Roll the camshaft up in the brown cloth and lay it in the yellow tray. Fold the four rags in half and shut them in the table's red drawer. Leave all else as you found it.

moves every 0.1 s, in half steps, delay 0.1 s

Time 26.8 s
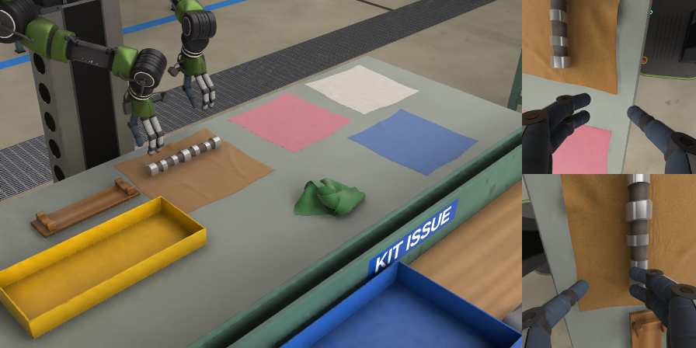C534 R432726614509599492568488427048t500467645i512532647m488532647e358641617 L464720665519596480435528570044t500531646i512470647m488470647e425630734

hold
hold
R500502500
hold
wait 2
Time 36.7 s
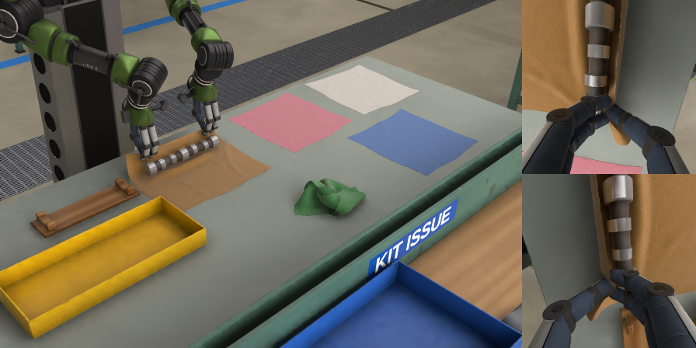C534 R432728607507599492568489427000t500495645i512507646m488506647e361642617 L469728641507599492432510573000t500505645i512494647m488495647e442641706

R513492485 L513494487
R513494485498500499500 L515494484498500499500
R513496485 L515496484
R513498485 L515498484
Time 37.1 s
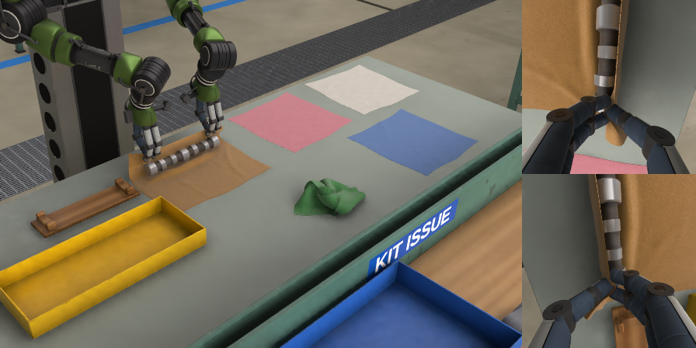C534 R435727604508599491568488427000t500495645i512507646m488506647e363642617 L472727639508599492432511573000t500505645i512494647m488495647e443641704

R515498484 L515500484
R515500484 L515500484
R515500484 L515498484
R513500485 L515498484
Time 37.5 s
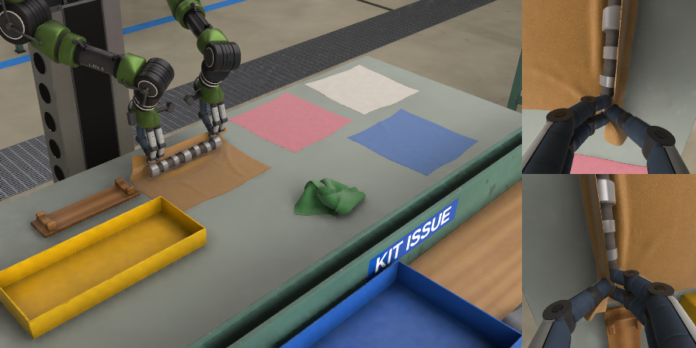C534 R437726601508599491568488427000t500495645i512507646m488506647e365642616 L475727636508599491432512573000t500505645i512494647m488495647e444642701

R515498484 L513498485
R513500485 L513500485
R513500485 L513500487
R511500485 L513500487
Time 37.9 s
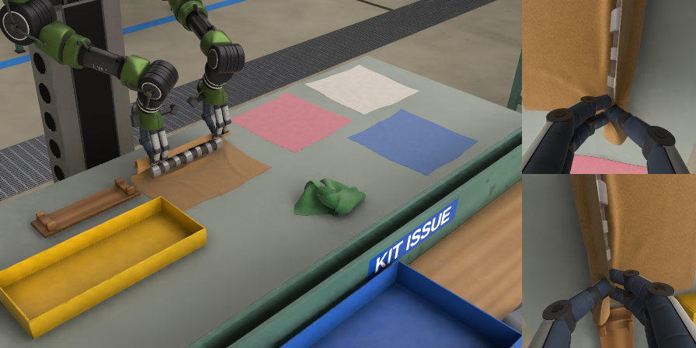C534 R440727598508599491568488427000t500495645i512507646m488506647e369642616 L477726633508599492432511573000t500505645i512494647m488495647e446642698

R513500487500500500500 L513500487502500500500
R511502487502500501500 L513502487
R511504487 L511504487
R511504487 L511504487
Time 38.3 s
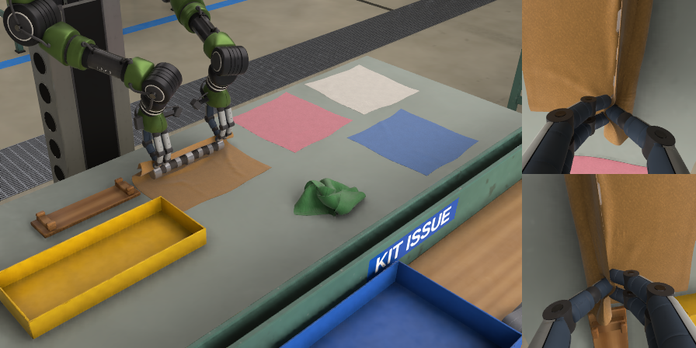C534 R442727596508599492568488427000t500495645i512507646m488506647e372642615 L479727631508599492432511573000t500505645i512494647m488495647e447642695

R511504487 L511504487500500502500
R509504488 L512504489
R510504489500500502500 L510504491
R508504490 L510504489502500501500
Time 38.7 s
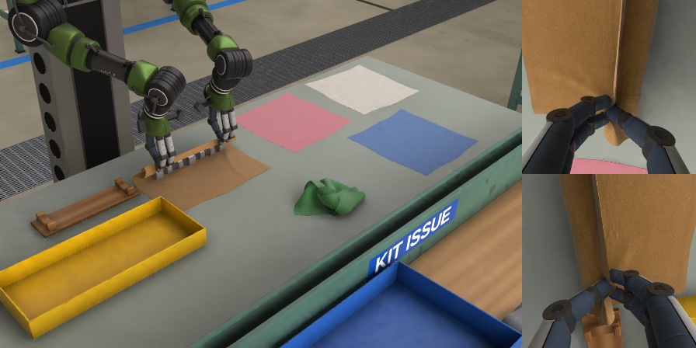C534 R444728594508599492568489427000t500495645i512507646m488506647e375642613 L481728629507599493432510573000t500505645i512494647m488495647e449642691

R508504490502500501500 L508504492
R506504490502500501500 L508504492502500501500
R508504490502500501500 L508504492502500501500
R508504492 L506506492
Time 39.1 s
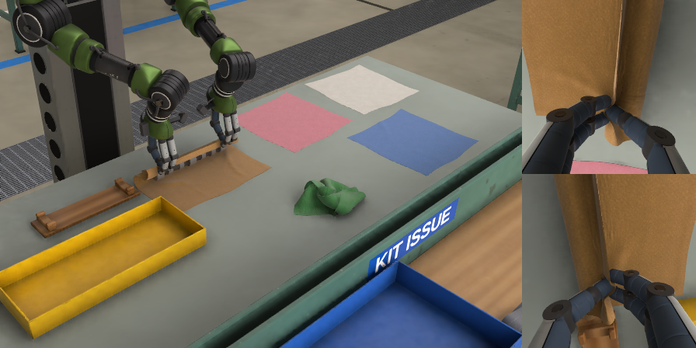C534 R446729592506600494568491427000t500495645i512507646m488506647e378642612 L483728627506600494432509573000t500505645i512494647m488495647e451642688

R506506492503500503500 L506506492502500501500
R505506495 L505506495
R503504495
hold
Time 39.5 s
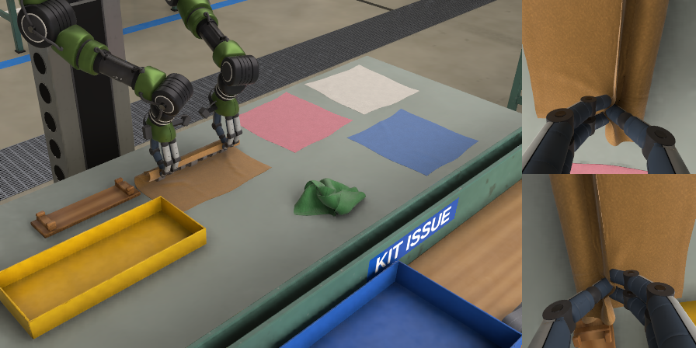C534 R447729591505600495568493427000t500495645i512507646m488506647e381641611 L484729626505600495432507573000t500505645i512494647m488495647e453642685

L500500500
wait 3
Rt500531479 Lt500468478
R500498498t500523485i500482490m500482489 L502498500t500476485i500520489m500518489
R501498498t500502496i500499497m500499497 L501498498t500497495i500502496m500501496
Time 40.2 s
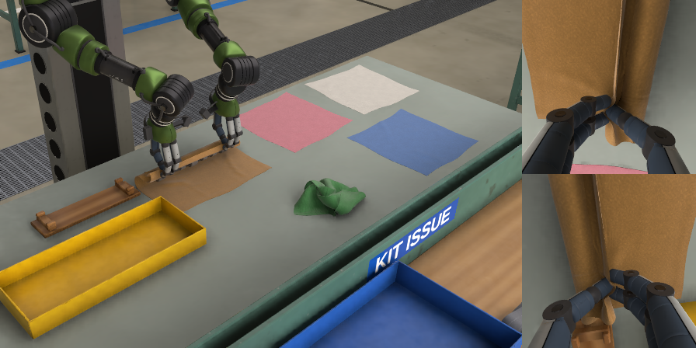C534 R447730590505600495568493427000t500495645i512507646m488506647e382641610 L485730625505600495432507573000t500505645i512494647m488495647e453642685

R503498495t500485500i500512500m500513500 L503498497t500514499i500487499m500487499
R503500495t500482502i500514501m500516501 L503500497t500518501i500485500m500484501
R503500495t500482502i500514501m500515501 L503500495t500518502i500485501m500484501
R503498497t500490501i500507500m500507500 L503498495t500508501i500493501m500493501
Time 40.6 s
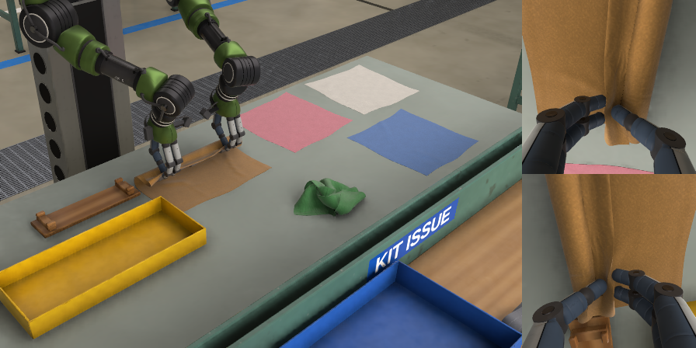C534 R448730590505600495568493427013t500485645i512515646m488515646e383641610 L485730625505600495432507573013t500515644i512486646m488486646e453642684

R503498497t500493500i500502500m500502500 L503498495i500498500m500498500
R505498495t500495501 L505498495
R505498495 L505496495
R505496495t500498501 L505494495
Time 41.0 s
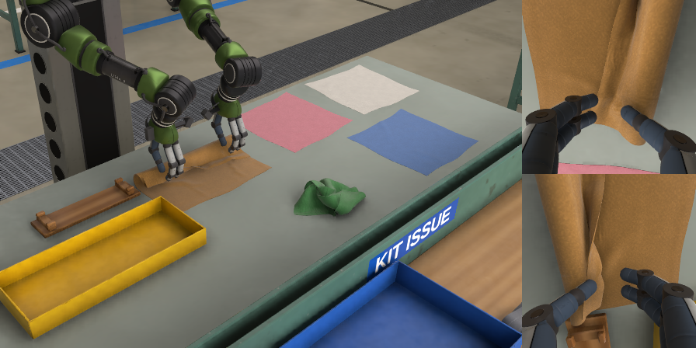C534 R449729589505600495568493427028t500476645i512522646m488521646e384641610 L486730624505600495432507573027t500523645i512479647m488478647e454641683

R503494497 L503494497t500499500
R501492498497500497500t500501500 L501492498498500499500
R500488500494500493500t500503500 L500490500495500495500
R498486500492500492500 L498486500492500494500
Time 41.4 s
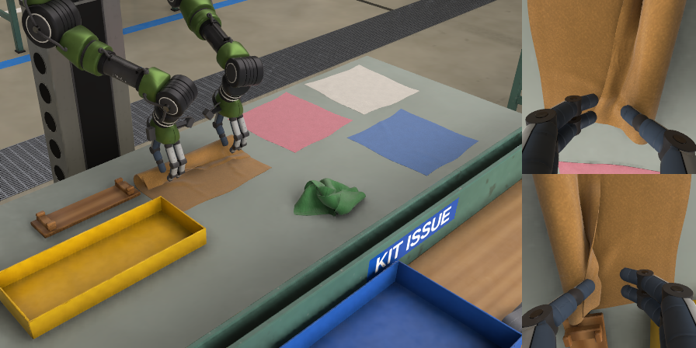C534 R450729588505600495568493427030t500474646i512522646m488521647e384641609 L487729623505600495432507573027t500522645i512479647m488478647e455641682

R498482500490500492500 L498482500492500492500
R498480500490500492500t500501500 L498480500490500492500
R500478502490500492500 L500478500490500492500
R500476502490500492500 L500476500490500492500
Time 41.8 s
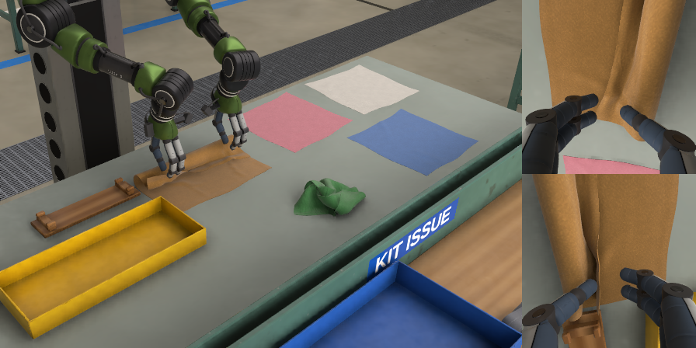C534 R449726588509599490567486427027t500477646i512521646m488521647e380642611 L487726623509599491432513572027t500522645i512479647m488478647e452642686

R499476502492500492500 L500474500492500492500
R498482500494500493500 L499482502494500493500
hold
hold
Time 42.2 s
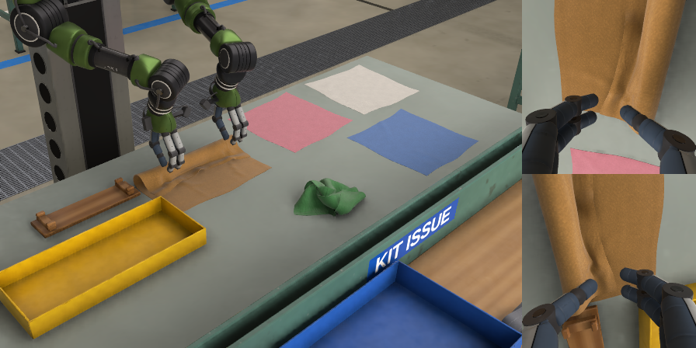C534 R450723588514598485567480428027t500477646i512521646m488521647e376642613 L487723622513598486433520572027t500522645i512479647m488478647e450642690

L498498500
hold
hold
R494496508489500490500 L494496508489500490500
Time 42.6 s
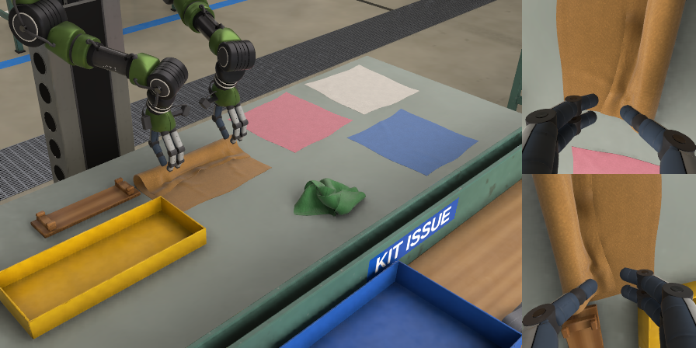C534 R450722588514598485567479428027t500477646i512521646m488521647e375642613 L487722623514598485433521571027t500522645i512479647m488478647e450642691

R489494513479498480500 L489494515479500480500
R484494518469498472500 L483494523469500472500
R482492519466498469500 L481492523466500469500
R484494518466500469500 L483494523466500469500
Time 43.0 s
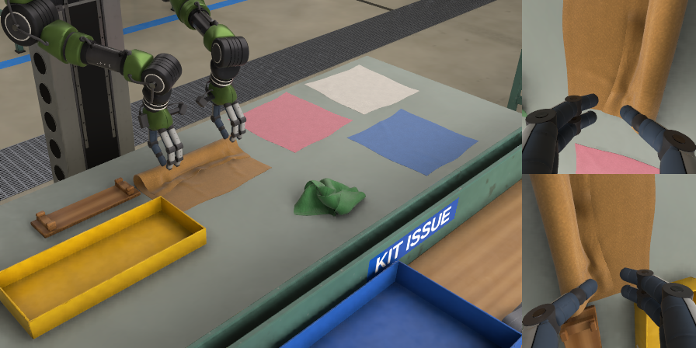C534 R449722589522595476565467431027t500477646i512521646m488521647e368642616 L486722624522595477435532569026t500522645i512479647m488478647e445642699

R485496516466500469500 L486496518466500469500
R487498513468500468500 L487498515466498469500
R487500513468498468500 L487500515466498469500
R487500513470498470500 L487500515469500472500
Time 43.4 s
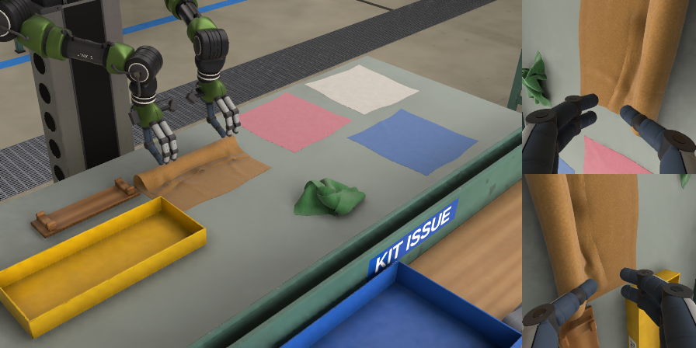C534 R447721591538583459557444440027t500478646i512521646m488521647e354641618 L484721627538583460443556560026t500522645i512479647m488478647e439640714

R487502513473498473500 L487502515471502474500
R489504513476500475500 L487504513474502477500
R489508513476500477500 L488506511476500477500
R490510511477500479500 L490510511476500477500
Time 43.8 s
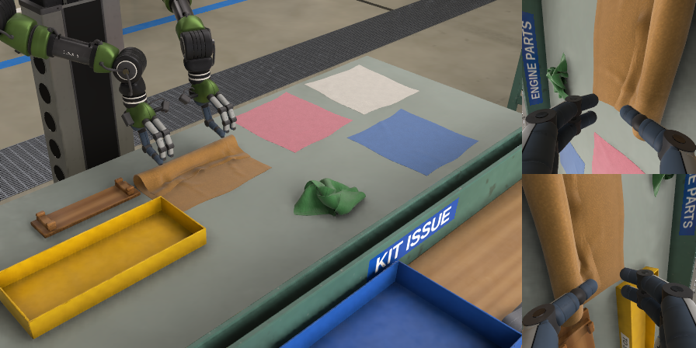C534 R445721593550568447547427451027t500478646i512521646m488521647e345639616 L482721629550568447453573550026t500522645i512479647m488478647e438636725

R490510509479500480500 L492510510479500478500
R493508506484498485500 L494508508484500485500
hold
hold
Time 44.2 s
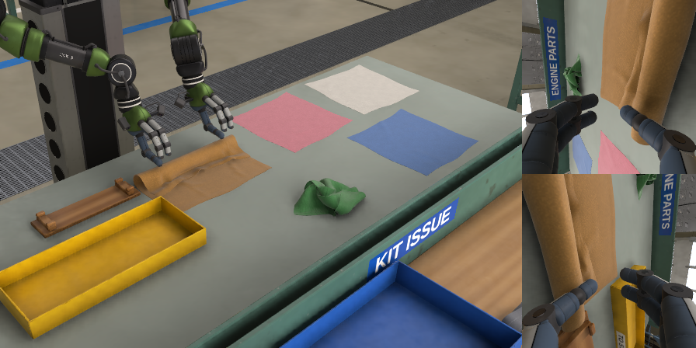C534 R444722594557555439538416460027t500478646i512521646m488521647e342638612 L481722630558555440462583540026t500522645i512479647m488478647e440634730

R500500500500500498500
hold
hold
hold
hold
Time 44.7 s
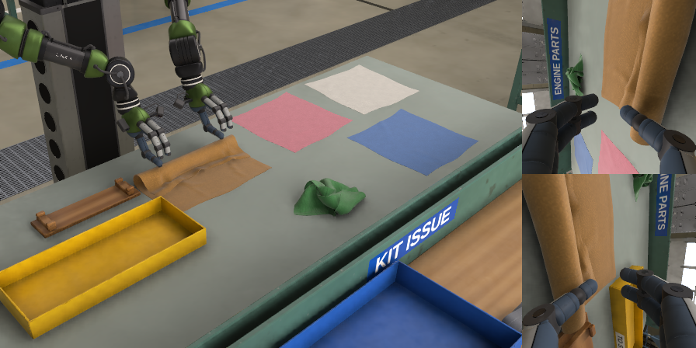C534 R444722594558553438537415462027t500478646i512521646m488521647e342638611 L481722630558554439463584539026t500522645i512479647m488478647e441634731

hold
L500500498
hold
hold
L500500500
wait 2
R499500502
R497502503 L499502502
R497504503 L497502503
R497506503 L497504503
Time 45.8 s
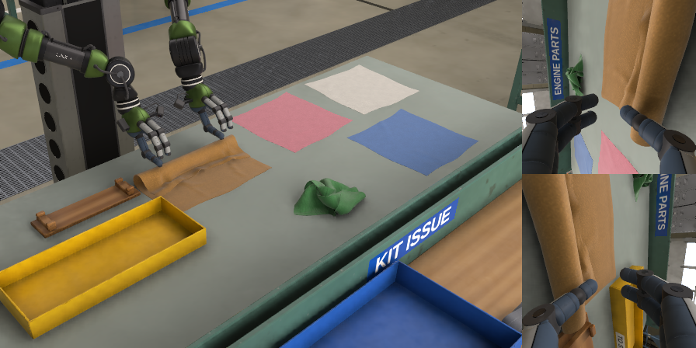C534 R444722594558553438537415462027t500478646i512521646m488521647e342638611 L481722630558554439463584539026t500522645i512479647m488478647e441634730

hold
R498506500 L500504502
hold
R500506500 L500504500
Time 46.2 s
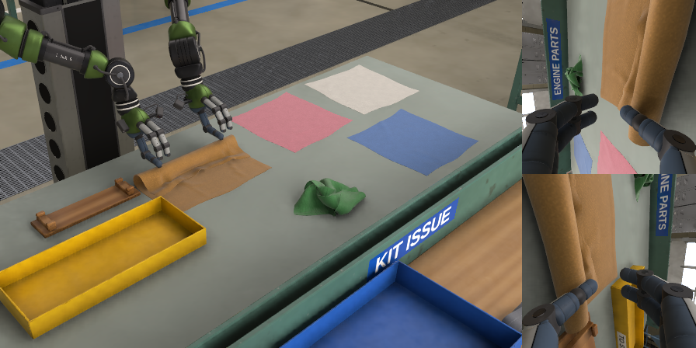C534 R443723595558553438537415462027t500478646i512521646m488521647e342638611 L481723630558554439463584539026t500522645i512479647m488478647e441634730

R500504500
hold
hold
hold
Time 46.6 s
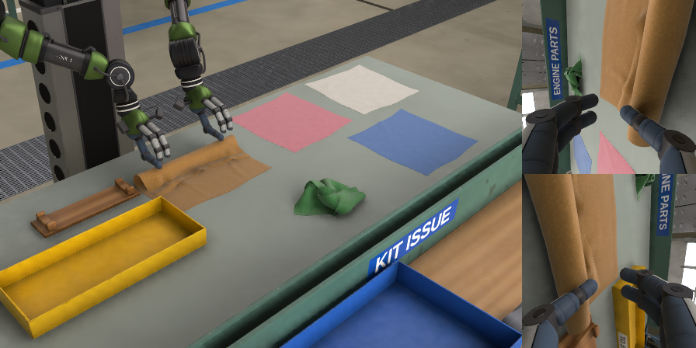C534 R443724595558553438537415462027t500478646i512521646m488521647e343638611 L481723630558554439463584539026t500522645i512479647m488478647e441635730

hold
R500502500 L500502502
R500504500
R500506500 L500504500
L498504500
R500506500t500499500
Rt500498500 L500504500
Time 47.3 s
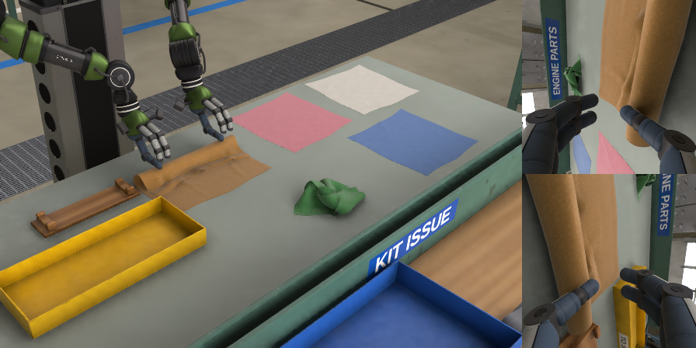C534 R443725595558553438537415462025t500480645i512521646m488521647e343638611 L481724630558554439463584539026t500522645i512479647m488478647e441635730

Rt500497500 L500504500
Rt500496501
Rt500495501
R500504500 L501502498t500502501
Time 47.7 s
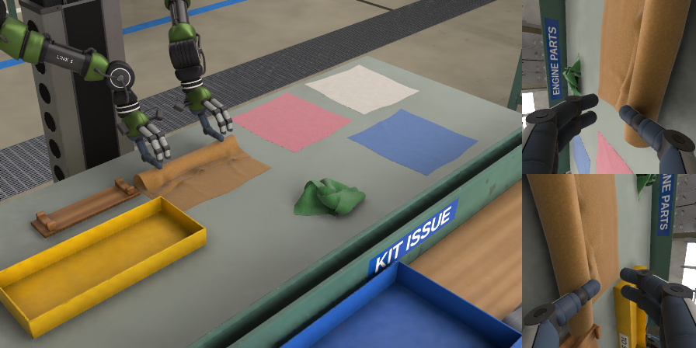C534 R443725595558553438537415462023t500481644i512521646m488521647e343638611 L481725630558554439463584539025t500521645i512479647m488478647e441635730

R503504497t500494502 L503502495
R506504492t500493502 L506502492t500503501
R508504490t500492502 L508502492
R509504488 L512502489t500504501
R511504487t500491502 L511502487
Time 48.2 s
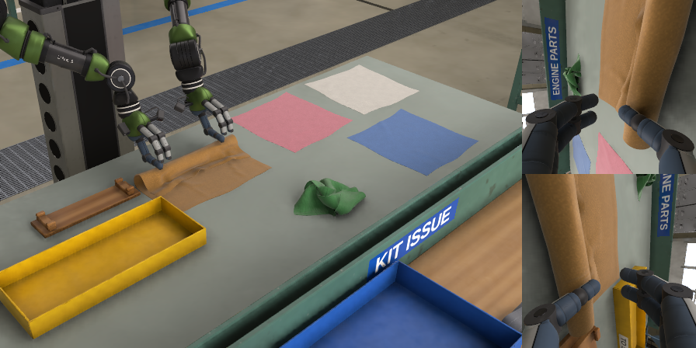C534 R444725594558553439537415462023t500481644i512521646m488521647e344638612 L482725629558554439463584539025t500520645i512479647m488478647e441635729

R513504485t500490503 L513502487t500505501
R515504484 L515502484
R515504484t500489503 L517502484
R516504482 L518502481t500506501
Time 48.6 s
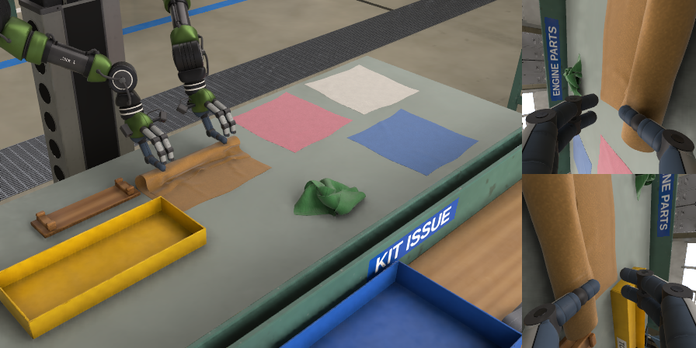C534 R446725592558553439537415462024t500480645i512521646m488521647e345639613 L484725627558554439463584539025t500520645i512479647m488478647e440636726

R518506479t500489502 L518502481
R518506479 L520502479
R519506477t500489502 L520504479
R519504477t500488502 L522504480t500505502
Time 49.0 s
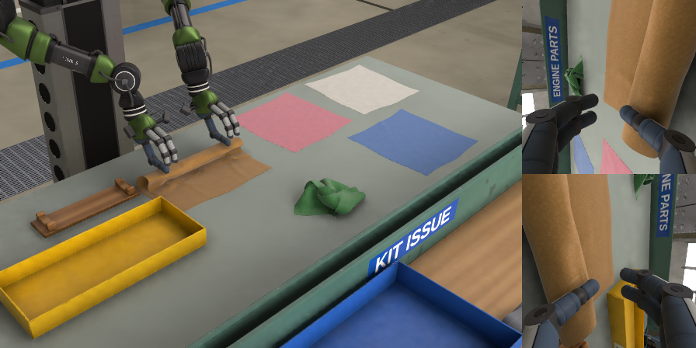C534 R449725589558553439537415461025t500480645i512521646m488521647e347639615 L486724624558554439463584539026t500522645i512479647m488478647e439637723

R519504477 L520504481t500506502
R517506477 L522504479
R517506477 L522504479
R517506477 L522502479
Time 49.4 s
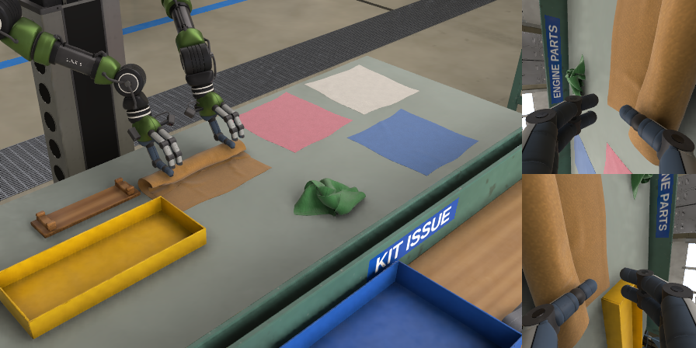C534 R452724586558554439537416461028t500476646i512521646m488521647e350640616 L489724621558554439463584539026t500522646i512479647m488478647e439638720

R517506477 L522502480t500506501
R518504479t500493501 L520504481
R518504479t500495501 L518504481
R516504480 L519504483
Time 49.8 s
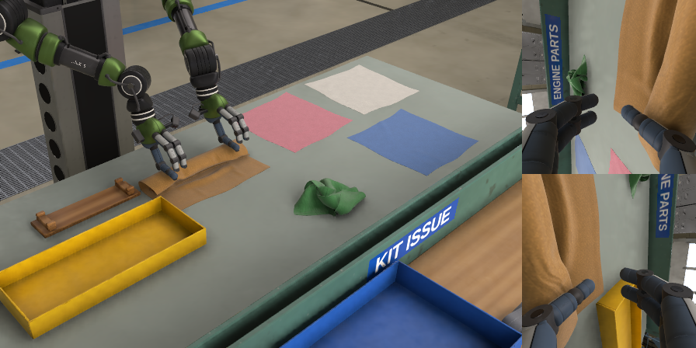C534 R455724582558554439537416461031t500474646i512521646m488521647e353640617 L493724618558554439463584539028t500524646i512479647m488478647e439639716

R516504482t500498500 L517502484t500503500
R514504482t500499500 L517502486
R513504485t500500499 L515502486t500502500
R511504487t500501500 L514502489
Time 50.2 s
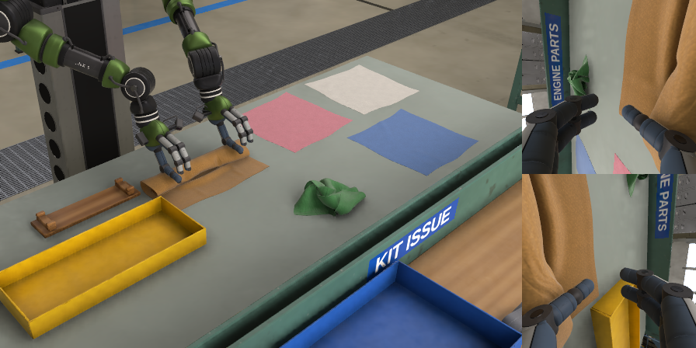C534 R458724579558554439537416461031t500473647i512521646m488521647e356641617 L495724615558554439462584539029t500525646i512479647m488478647e440640713

R509504488t500501500 L510504491t500501500
R508504490t500501500 L508504492t500500499
Rt500501499 L507502494t500499500
R503504495t500501499
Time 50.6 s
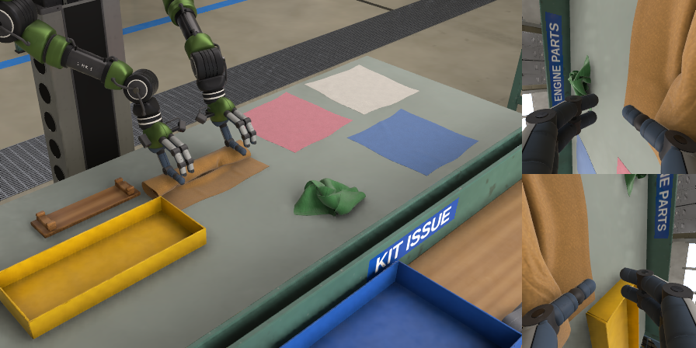C534 R460724577558554439537416461029t500475646i512521646m488521647e358641617 L497724613558554439462584539029t500524646i512479647m488478647e441640711

Rt500501499
Rt500501500
Lt500500499
hold
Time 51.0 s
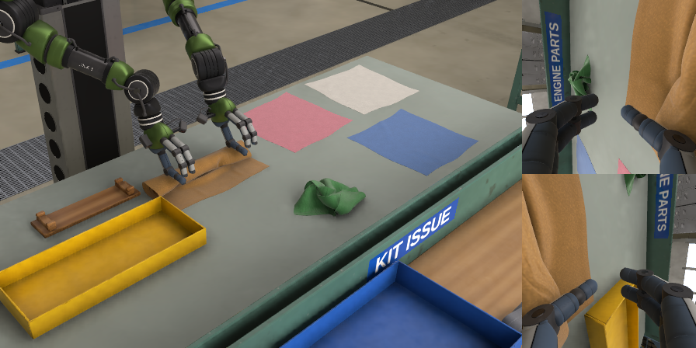C534 R460724577558554439537416461027t500478645i512521646m488521647e358641617 L498724613558554439462584539028t500523646i512479647m488478647e441640710

hold
R498496500 L500496500t500501500
R498490500t500499500 L500490500497502497500t500501500
R498486500 L499488502
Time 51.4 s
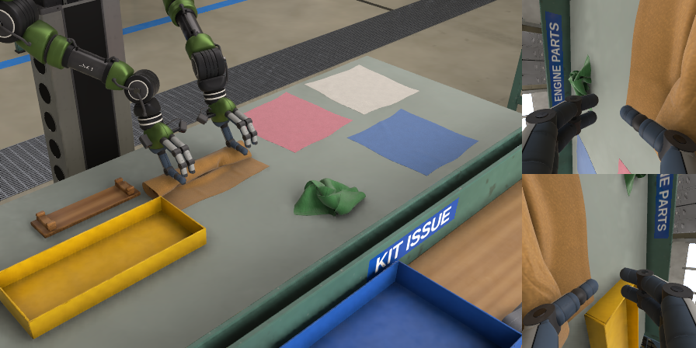C534 R460724577558554439537416461026t500478645i512521646m488521647e358641617 L498724612558554439462584539026t500522645i512479647m488478647e441640710

R497486503 L497486503t500500501
R490490511 L490490511498500499500
R482494519 L482494519t500499500
R472498529 L472496529
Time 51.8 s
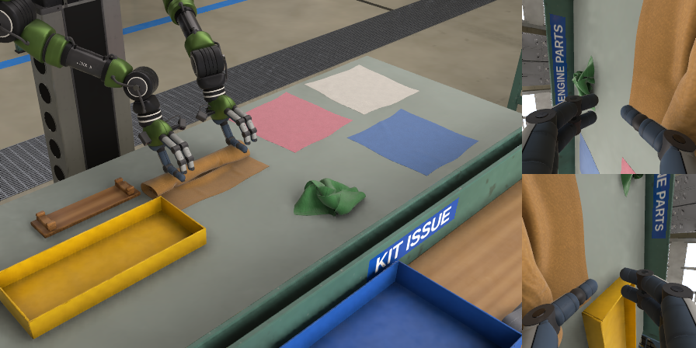C534 R460722578558553439537415462027t500478646i512521646m488521647e357641617 L497722613558553438464585538027t500523646i512479647m488478647e440640712

R463498537 L465498537
R463498537 L464498539
R467500534 L467500534
R477502524500500498500 L477502524
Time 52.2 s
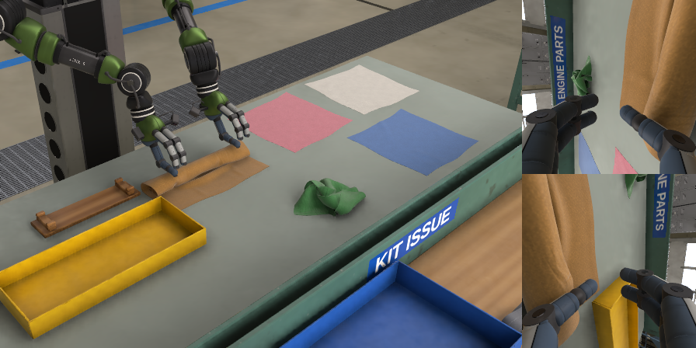C534 R454722583558553438537415462027t500478646i512521646m488521647e351640617 L492722619558552438464585538026t500522645i512479647m488478647e439639718

R485504516 L485504514
R492508508 L492508508
R497510505 L495510505
hold
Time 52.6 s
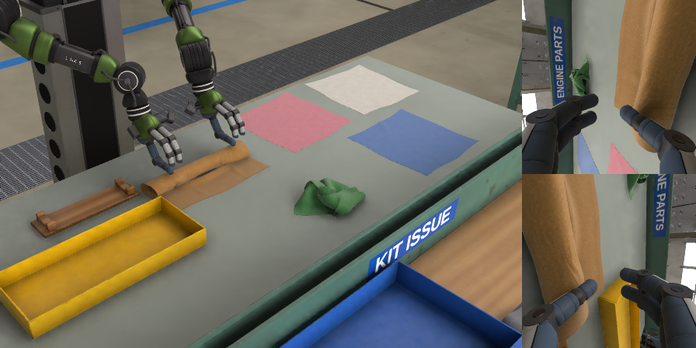C534 R452723586559553438536415462027t500478646i512521646m488521647e348640616 L489722621558552438464585538026t500522645i512479647m488478647e439638721

R498504500
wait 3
R500500500
R500502500 L500502500
R500504500 L500504500
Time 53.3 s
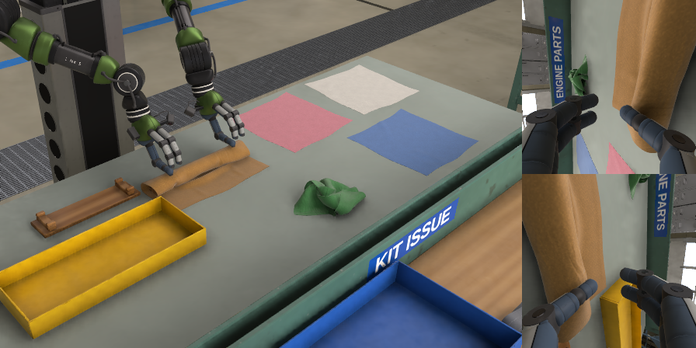C534 R452723586559553438536415462027t500478646i512521646m488521647e349640616 L489723622558552438464585538026t500522645i512479647m488478647e439638721

R500506502
R500506502 L498504500
R499506502 L498504500
R498506500
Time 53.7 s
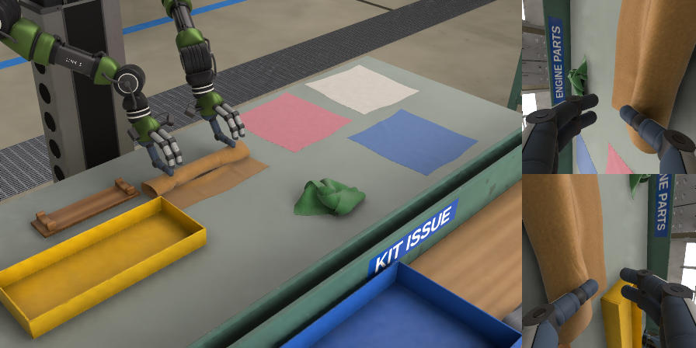C534 R452724586559553438536415462025t500479645i512521646m488521647e349640616 L489724621558552438464585538026t500521645i512479647m488478647e439638721

R498506500 Lt500502501
R500504498t500497501 L500502500
R503504497t500496501 L501502498
R504502493t500495502 L505502495t500503501
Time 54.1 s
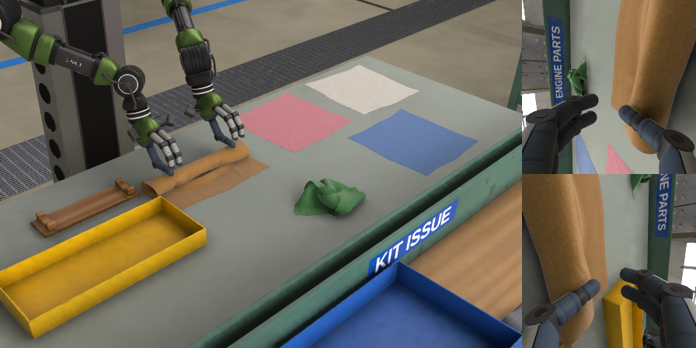C534 R452725586559553438536415462023t500481644i512521646m488521647e349640616 L489724622558552438464585538025t500520645i512479647m488478647e439638721

R506502492t500494502 L508502492t500504501
R508504490t500493502 L510502491
R509504488t500493502 L510502489
R511504487t500492502 L512502489t500505501
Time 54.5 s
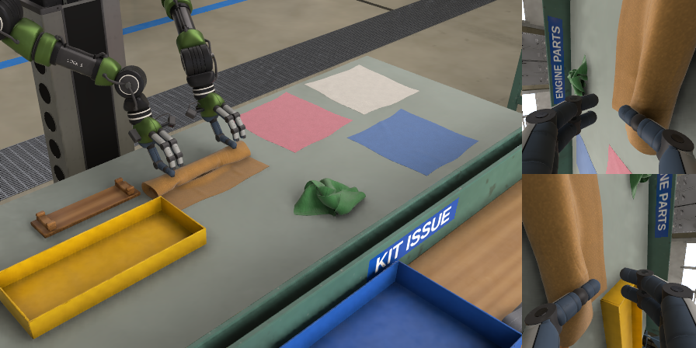C534 R453725585559553438536415462023t500481645i512521646m488521647e350640616 L490724620558552438464585538025t500520645i512479647m488478647e439638719

R513504485 L513502487
R515504484t500491502 L515502484t500505501
R516504482 L517504484t500505501
R516504480t500490502 L518504481t500505501
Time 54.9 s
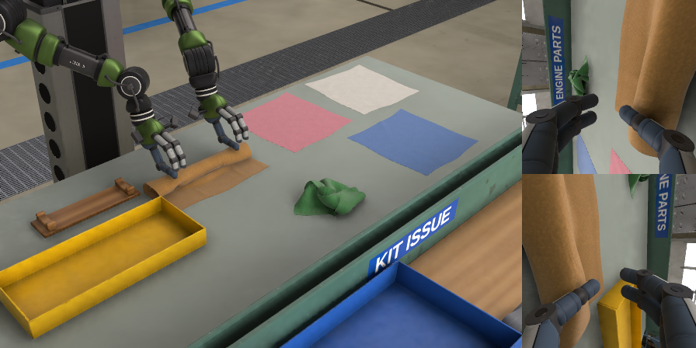C534 R455724583559553439536415462024t500481645i512521646m488521647e352640617 L492724618558552438464585538025t500521645i512479647m488478647e439639717

R518506479 L520504481
R518506479t500490502 L520504481t500506501
R518504479 L520502481
R518504479t500490501 L520502481
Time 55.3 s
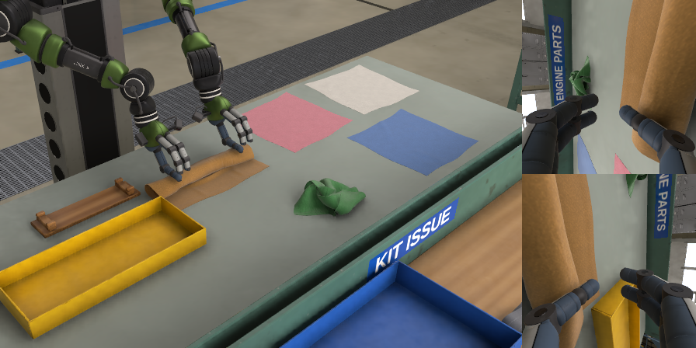C534 R458724580559553439536415462025t500479645i512521646m488521647e355641617 L495724615558552438464585538026t500521645i512479647m488478647e440640713

R518504479 L520504481
R518504479 L520504481t500505501
R518506479 L520502481
R518504479 L520502481
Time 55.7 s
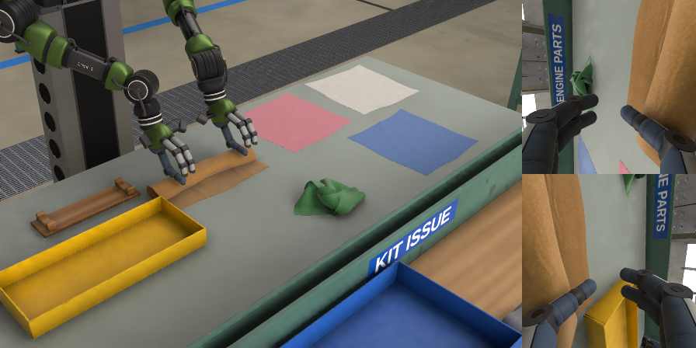C534 R461724577559553439537415462028t500476646i512521646m488521647e359641617 L498724612558553438464585538027t500523645i512479647m488478647e441640710

R518504481t500495501 L520502481t500504501
R516504482t500496501 L518504481
R516504482t500497501 L519504483
R514502482t500499500 L517502484t500502501
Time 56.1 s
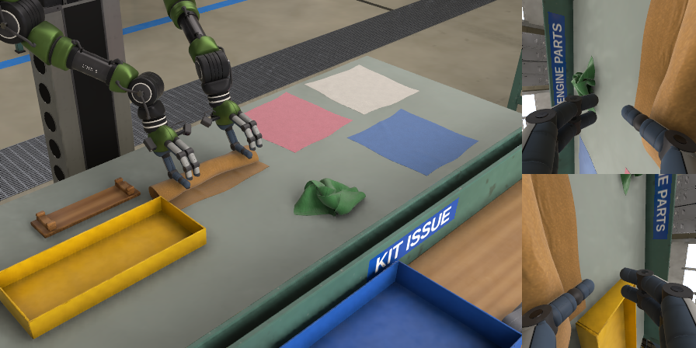C534 R464724573558553439537415461031t500473646i512521646m488521647e362642617 L501724608558553438464585538029t500524646i512479647m488478647e442641706

R515502484t500501500 L515502486
R513504485 L515502486
R511504487t500502499 L514502489t500501500
R509504488t500502499 L512502489t500500499
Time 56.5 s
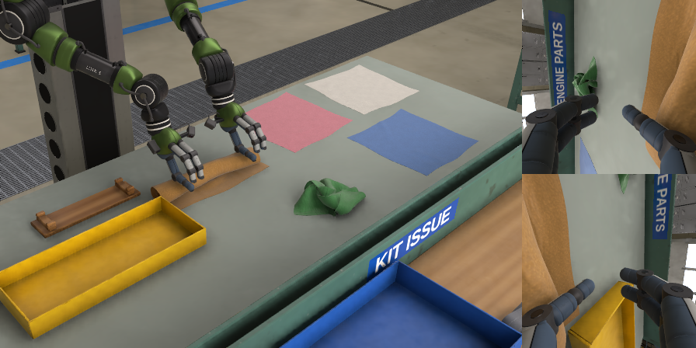C534 R467724570558553439537415461030t500474646i512521646m488521647e365642616 L504724606558553438464585538029t500525647i512479647m488478647e443642703

R508502490 L510502491t500499499
R508502492t500501500 L509504494
Rt500501500 L505504497
hold
